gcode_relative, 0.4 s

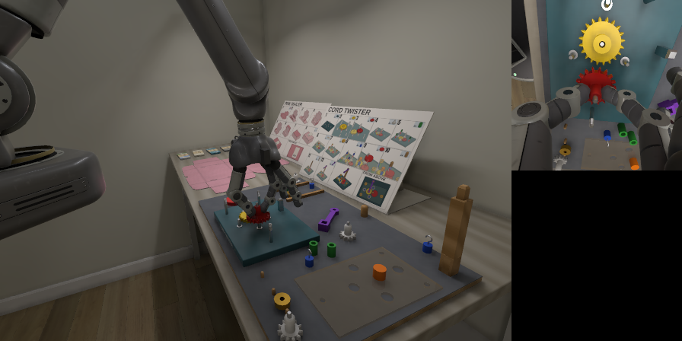R 410 -233 94, 0 0 -100, 86 -52 0, 12, tips 0 -20 175, 30 95 176, 0 15 178, -30 96 176. Base. Camera -63 -547 374, 79 52 -32, 53 -85 -8

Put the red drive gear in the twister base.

G91 G1 X1.3 Y-0.1 Z-7.2 A-0.1 B0.5 C-1.0 S0.0
